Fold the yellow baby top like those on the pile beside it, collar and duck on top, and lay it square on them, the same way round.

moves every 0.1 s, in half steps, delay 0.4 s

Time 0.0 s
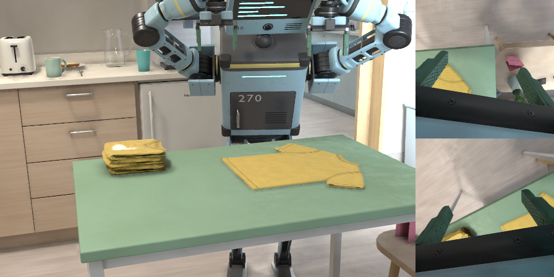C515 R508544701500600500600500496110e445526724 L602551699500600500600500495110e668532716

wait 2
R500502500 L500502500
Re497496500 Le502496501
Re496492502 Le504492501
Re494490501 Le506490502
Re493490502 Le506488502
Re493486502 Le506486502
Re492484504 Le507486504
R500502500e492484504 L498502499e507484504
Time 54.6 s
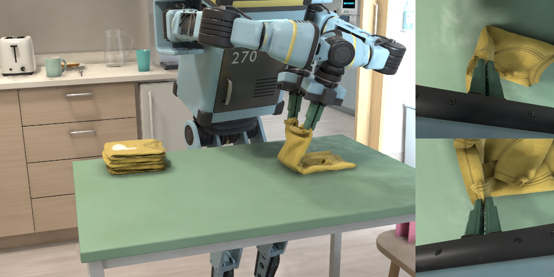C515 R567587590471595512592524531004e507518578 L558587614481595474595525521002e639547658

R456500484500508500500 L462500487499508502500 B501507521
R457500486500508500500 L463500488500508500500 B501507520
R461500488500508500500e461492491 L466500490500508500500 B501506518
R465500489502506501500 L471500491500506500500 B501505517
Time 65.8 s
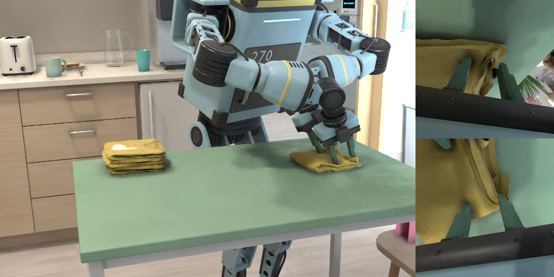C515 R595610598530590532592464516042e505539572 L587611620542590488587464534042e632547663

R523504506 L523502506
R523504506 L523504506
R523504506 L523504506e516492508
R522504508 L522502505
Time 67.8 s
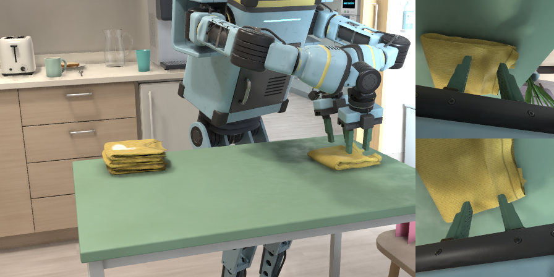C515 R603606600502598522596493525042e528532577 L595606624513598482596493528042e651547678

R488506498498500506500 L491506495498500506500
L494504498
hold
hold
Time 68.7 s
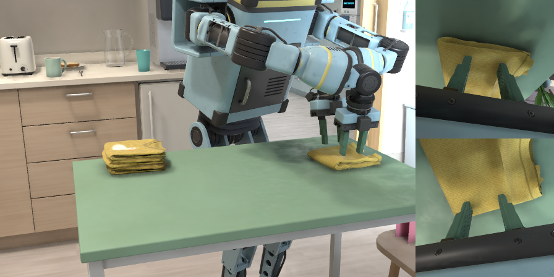C515 R599607599495598520596500527042e528531577 L590607623506598480596500527042e651549679

R483488496499514502500 L501496498503512500505
R481486495499514502500 L503496497503512500500
R481484495497514503500 L504496495503512497500
R477482494496516502500 L504496495503514497500
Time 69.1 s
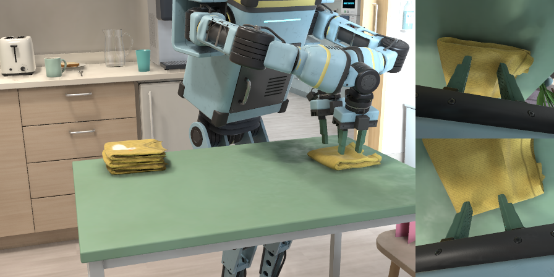C515 R597606598495598520598501522042e526530576 L591607622506598480597499523042e651548679

R475482492496518502504 L504496495503516497506
R474482494497520503500 L504496495504518498500
R474482494497522503500 L504496495504518498503
R474482494497522503500 L505496494503518497500
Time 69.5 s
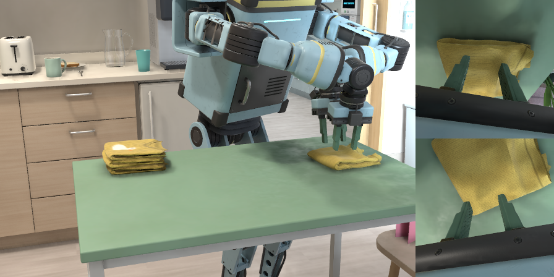C515 R592602597495598518599503511042e521527574 L591606622505598481599497513047e651546678

R473482496497522503500e472478493 L504496493503520497503
R471480497497524503500 L504498493504520498500
R471480497497524503504 L504498493504522498504
R470484499496524505500 L505500494504526498500
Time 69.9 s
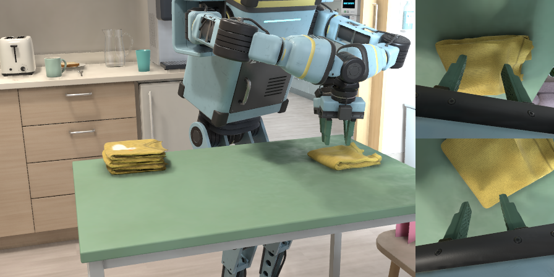C515 R587598596496599516600505495046e515525572 L592605621505598483600495500056e651545677

R471484497495526503500 L508500491504530498505
R472486500496528502500 L508500491505534497500e501482493
R473486501496528499500 L507500488507538498504e498482490
R473486501494528498500 L506500487506538499500e496486492
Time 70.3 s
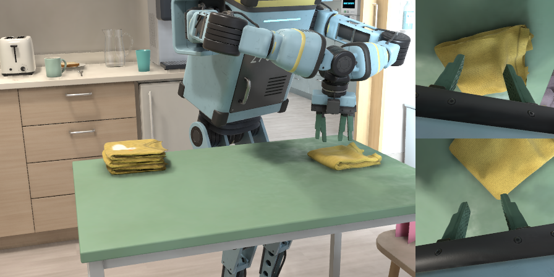C515 R580594595496599514597507477050e509520570 L593605619504599485598494482063e651542676

R473486501494530495500 L507500485506536499505
R473488501494530495500 L507502485506536499500
R475488502495530496500 L506502487506538499504
R475488502494530498500 L507502488505538497500
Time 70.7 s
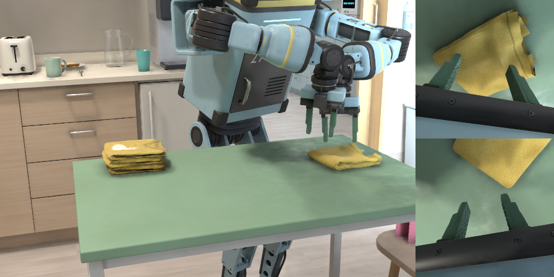C515 R574591595499599511590506456050e502518569 L595605616502599489590494456072e651539675

R476488504494528498500 L507504488505536497504
R476490504494528495500 L506504489506534499500
R477490502494528495500 L506502489506534499504
R479490503495526496500 L506502492504534498500
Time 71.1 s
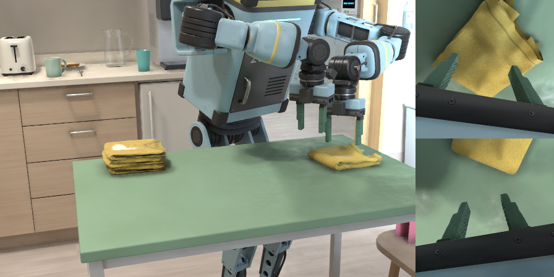C515 R568588595504600506578501437050e494516569 L596605613500600493574495432081e649538673

R481492505494526498500e483490502 L504504495504532498500
R481494505494526498500e487490503 L503506497504524498500
R482494506495524496500 L503506497503516500500
R483494504497522497500 L501508498502510501500
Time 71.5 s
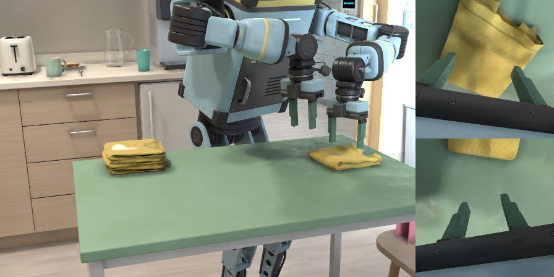C515 R563586596508600501563495422050e488516570 L598606611500600497553497416089e647537671

R483494504497522497500 L500510500502508501500
R486496504494520498500 L501510498501506498500
R488498505494518498500 L501510498501506498500
R491498505497516497500 L501510498
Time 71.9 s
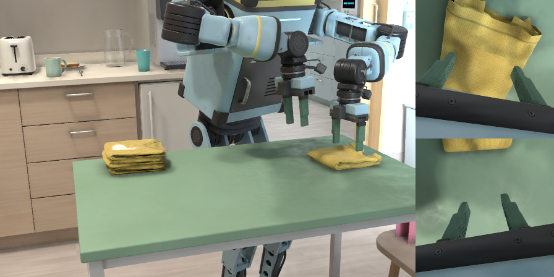C515 R559585597510599495547491412050e484514570 L598607611500600499541499409089e646537670

R491498505498514499500 L500510500500504500500
R492498504498512499500 L500510500500504500500
R492500504498510499500 L500508500502504501500
R496500502498506499500 L500504500
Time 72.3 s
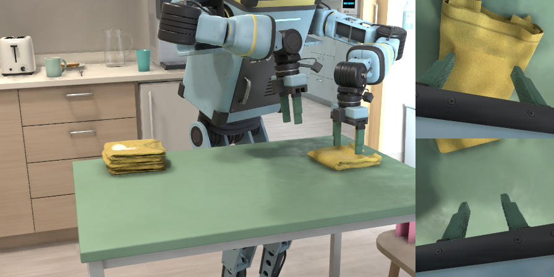C515 R557584598511599491534487407050e483515570 L598610610500600500537500407089e646538670

hold
hold
L500504500
L500510500
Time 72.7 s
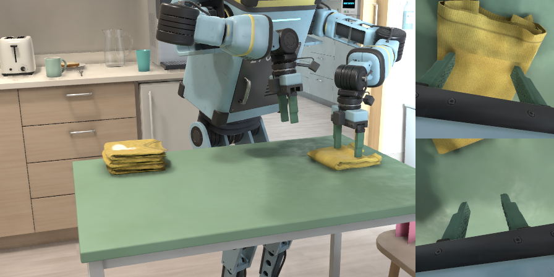C515 R555584599511599489527486405050e482515570 L598611610500600500535500406089e645539670

L500514500
L500514500e498500499
L500512500
L500510500
hold
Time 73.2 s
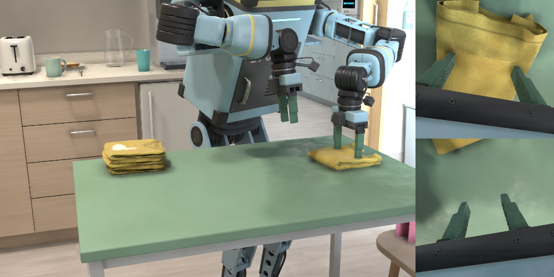C515 R555584599511599489527486405050e482515570 L598612610500600500535500406089e645540670

hold
hold
hold
L502502501500494500500
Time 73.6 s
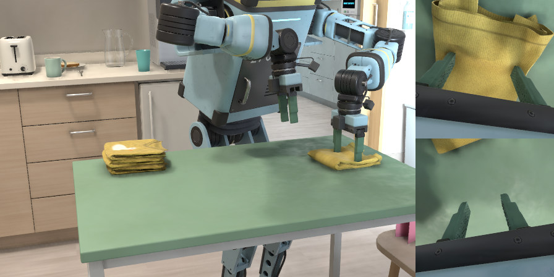C515 R555584599511599489527486405050e482515570 L598615610500600500535500406089e645540670

L502502501500486500500
L502502501500482500500
L503502503500480500500
L503502503500478500500
L503502503500476500500
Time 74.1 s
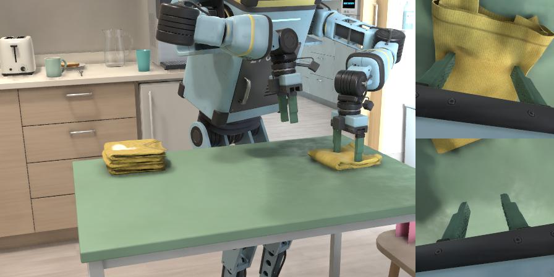C515 R555584599511599489527486405050e482515570 L598615610500600500539500408089e645541670

L503502503500476500500
L503502503500476500500
L503502503500476500500
L503502503501478498500
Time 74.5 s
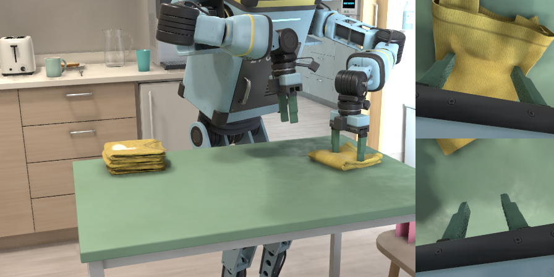C515 R555584599511599489527486405050e482515570 L599615611500600500553500415089e645541671

L503502503501482498500
L502502501500484500500
hold
L502502501500496500500
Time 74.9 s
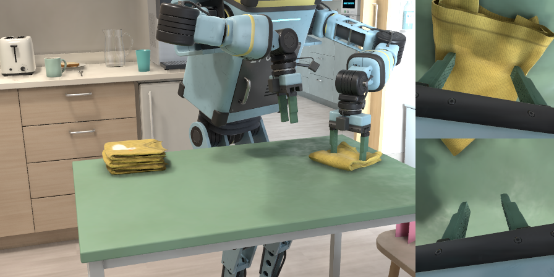C515 R555584599511599489527486405050e482515570 L599615611500600500566500425089e646542671

hold
hold
hold
hold
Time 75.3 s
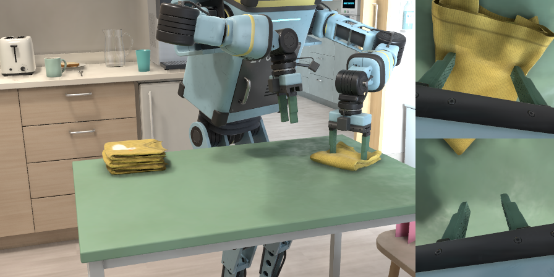C515 R555584599511599489527486405050e482515570 L599615611500600500572500430089e646543672

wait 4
L502502501500494500500
L502502501500486500500
L502502501500482500500e501496498
L503502503500482500500
L503502503500480500500
R500500500 L503502503500476500500
L503502503501474498500
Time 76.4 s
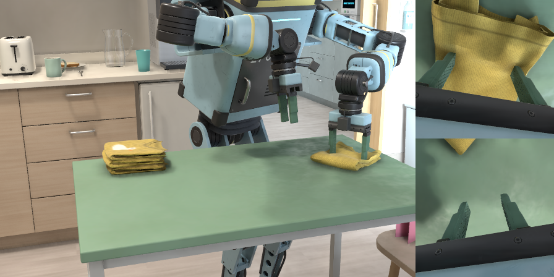C515 R555584599511599489527486405050e482515570 L599615612500600500576500435089e646542672

L503502503501474498500
L502502501500474500500
L503502503500472500500
L503502503500470500500
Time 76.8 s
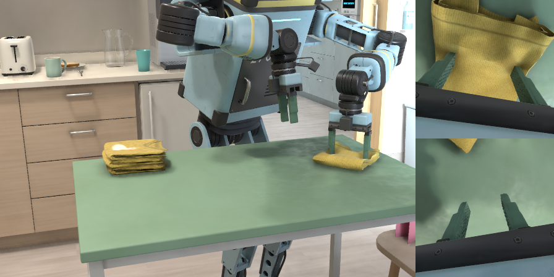C515 R555584599511599488527486405050e482515570 L600615612500600499585500447089e646543672

L503502503500470500500
L505502504500470500500
L505502504500470500500
L503502503500472500500
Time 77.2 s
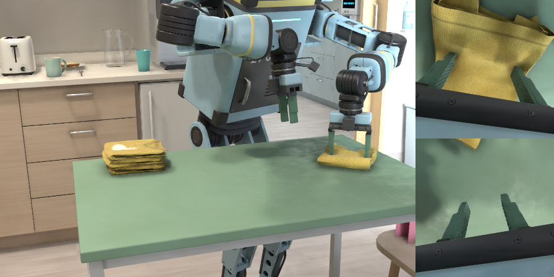C515 R555584599511599489527486405050e482515570 L600615612500600500594500465089e647544673

L503502503500472500500
L503502503500472500500e503500503
L503502503500472500500
L503502503500474500500
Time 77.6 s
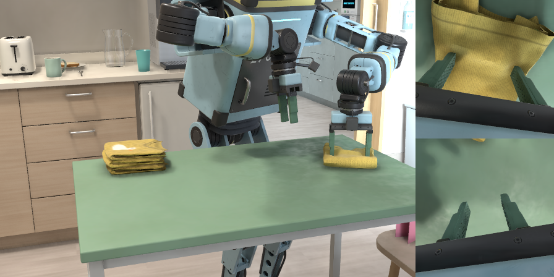C515 R555584599511599489527486405050e482515570 L601615613500600500599500486089e647545674

L503502503500476500500
L503502503500478500500
L503502503500480500500
L503502503500482500500
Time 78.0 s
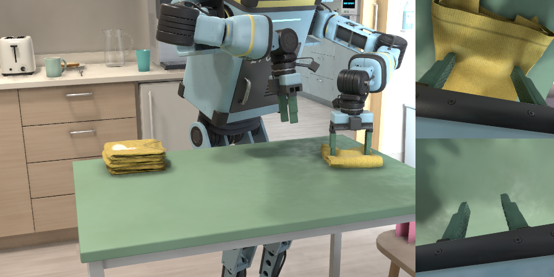C515 R555584599511599489527486405050e482515570 L601615613500600500600500506089e648546675

L503502503501484498500
hold
hold
hold
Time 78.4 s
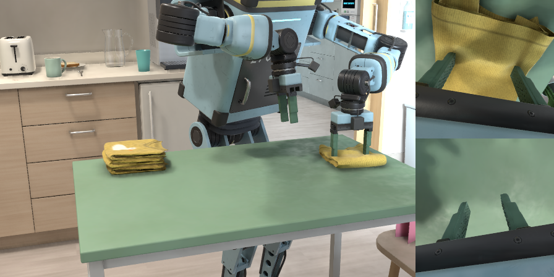C515 R555584599511599489527486405050e482515570 L601615614500600499598500521089e648547675

B497498500
B492494500
B486489500
B481485499
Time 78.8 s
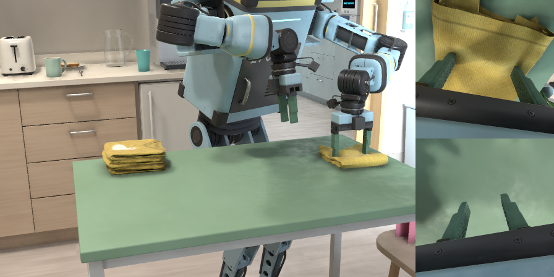C515 R555584599511599489527486405050e482515570 L602615614500600500596500526089e648547675

B475481499
B470477499
B466474499
B462471499
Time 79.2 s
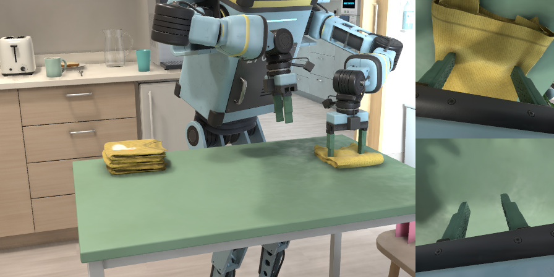C515 R549584600511599489527486405050e475515572 L595615615500600500596500526089e641547677

B458468499
B456466499
B454464499
B452463499
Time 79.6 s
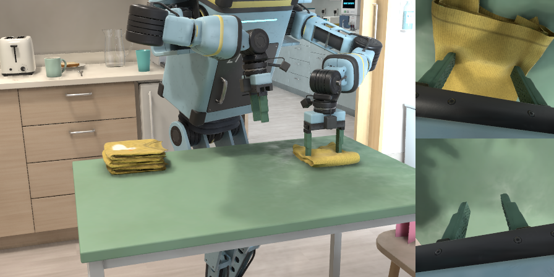C515 R531584605511599489527486405050e457515576 L577615619500600500596500526089e624547681

L497502500 B451462499
B451462498
B451463498
B452464499
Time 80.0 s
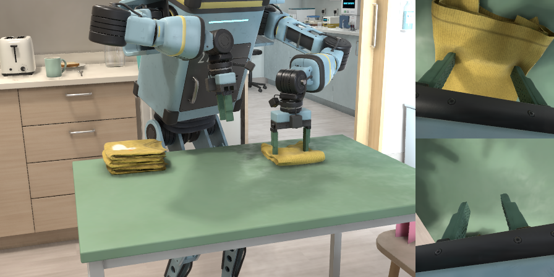C515 R506584610511599488526486405050e432515582 L552615625501600500597500526089e599547686

B454465499
B457466499
B460469499
B464472499
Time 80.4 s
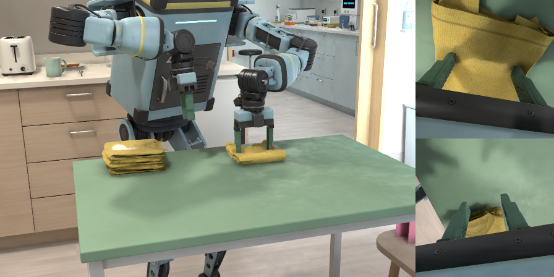C515 R479584617511599488526486404050e405515589 L526615631501600500597499526089e573547692

B467475499
L502502501 B472479499
B477482500
B483486500
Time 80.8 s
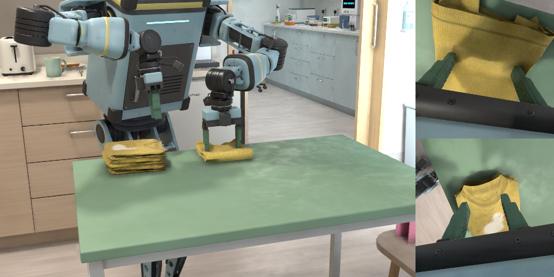C515 R457584622511599488526486404050e383515595 L503615636501600500597499525089e551547697

B488491500
B493495499
hold
hold
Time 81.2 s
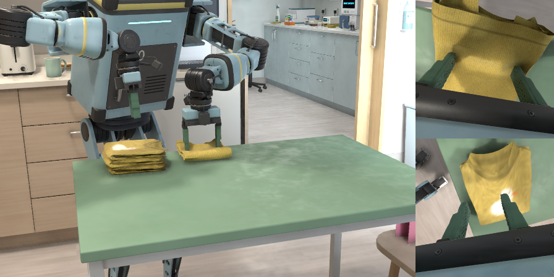C515 R444584625511599488525486404050e370515598 L490615640501600500597499525089e538547700

hold
R502502501 L500500503500498500500
R502502501498500499500 L499500504500496500500
R503504503 L498502506500496500500
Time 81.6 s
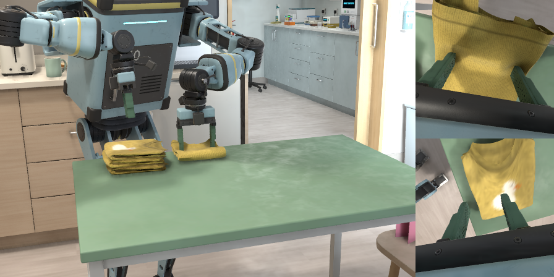C515 R442584626511599488525486404050e368515599 L488615640501600500597499525089e536547701

R503504503 L499502507502496501500
R503504503498500499500 L499502507502496501500
R505504504 L499500504500496500500
R505506507498498499500 L500496503
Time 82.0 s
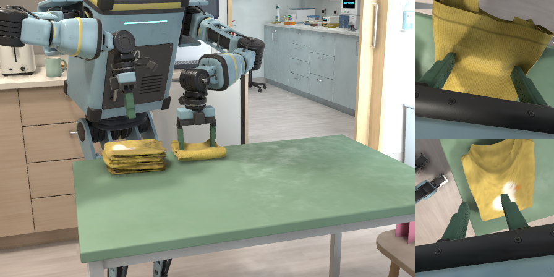C515 R442584626511599488525485404050e368515598 L488615641500600500596500527089e536547701

R505506507 L500492503500502500500
R505506507498500499500 L500490500
R506506505497500497503 L500488500500502500500
R506506505497500497500 L500484500500504500500
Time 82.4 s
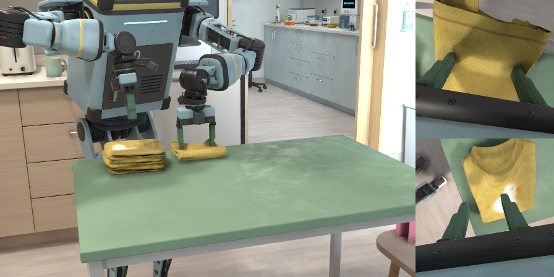C515 R443585627512598487526484405050e370516598 L488614642500600500596500529089e537547702

R506506508497500497500 L502482501
R506506508 L502482501500504500500
R508508509498498499500 L500482500500504500500
R508508509497498497500 L500482500500504500500
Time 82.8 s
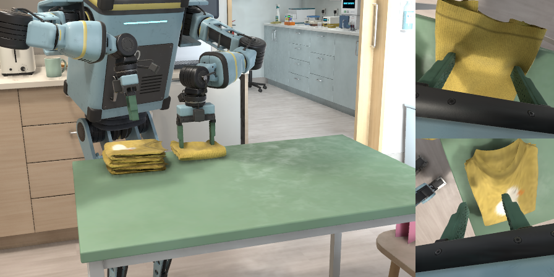C515 R444586628513598485526482405053e372517598 L488612642500600500596500527089e537546702

R507508511497500497500 L502484501500504500500
R508508512497500497500 L503484503500506500500
R511508512497500497504 L505484504498510499500
R511510512497498497500 L506484505494516498500
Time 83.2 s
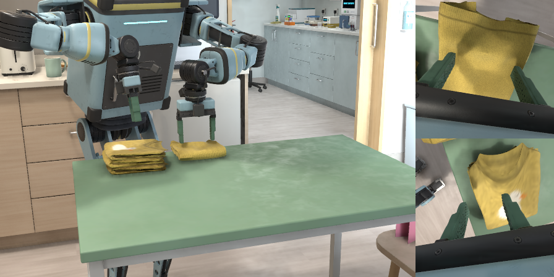C515 R446588630515597483526480406053e375518597 L488608642500600500597500524089e538544702

R510510513497498497500 L508486506491522498500
R509508515497500497500 L508486509490526497500
R510508513497500497500 L513486513490526497500
R510510513497498497500 L514484517490528497500e526482524
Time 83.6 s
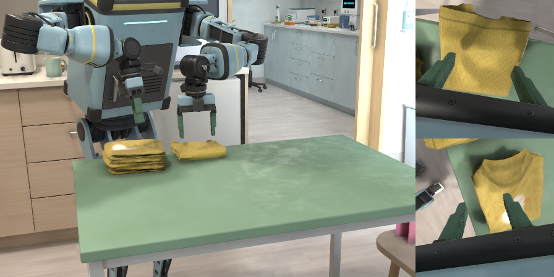C515 R448590633517597481526477406057e379520597 L489604643501600498599500517089e540542703

R511512515497498497503 L516484518490530497500e528480529
R512510517497500497500 L516486518490528497500e529484531
R512510517495500496505 L516488521490528497500
R512512517494498495500e533508504 L518488522488530495500
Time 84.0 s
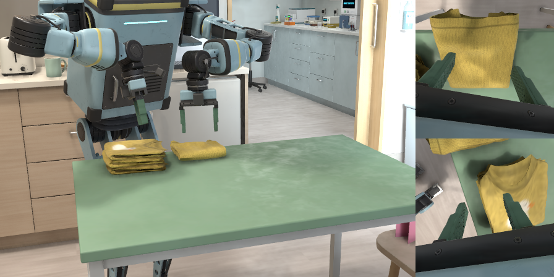C515 R450592636519596479526475407057e383522597 L492601646502599489600498496089e545539707

R513510519489498494503 L516488524487530497500
R513508521485498493500 L514492524487530497500
R514510524485498493504 L512494523488532495500
R515510526486498491500 L506496521488530493500
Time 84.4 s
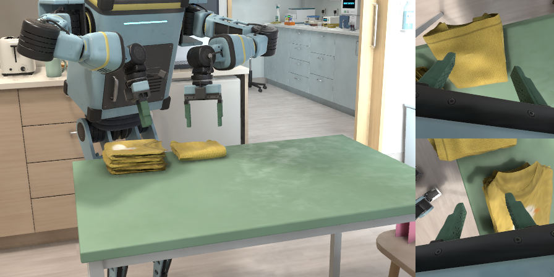C515 R453594640522595476526471408063e390524597 L495598650501598481597494475089e551536714

R514510527488498493503 L503500521486528491500
R514510527487498494500 L501502521483528489500
R515510528485498493503 L501504521481526485500
R515510528485498493500 L499506523481524482500
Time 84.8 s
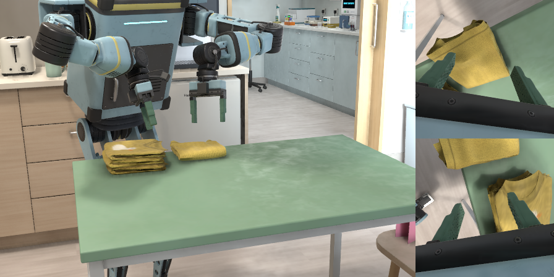C515 R456596645527590467525460412070e400528599 L498596655499596471588487454089e556535723

R514510527488498493500e557518529 L497508523481524482500
R514510524488498493500e561504530 L497508523480524483500
R514510524488498493506e566496534 L498510522480526483500
R515512523487498494500e568492538 L496512520481524485500
